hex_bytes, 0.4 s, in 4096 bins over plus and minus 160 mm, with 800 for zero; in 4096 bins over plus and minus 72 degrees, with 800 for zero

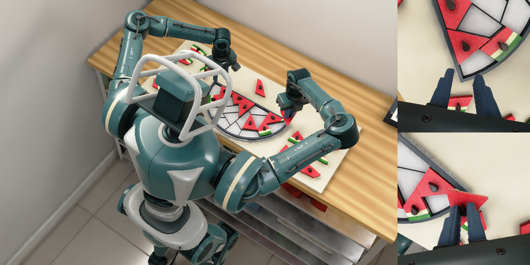R 336 1433 1008, 0 100 1, 95 0 32, 11. L 84 1433 1183, 1 100 -2, -90 0 -43, 30. Base. Camera 1521, 0 84 54, 100 0 0

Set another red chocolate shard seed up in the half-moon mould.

A0941789C8087F781BECF3AD85A8DA8018026B7B9C800800800
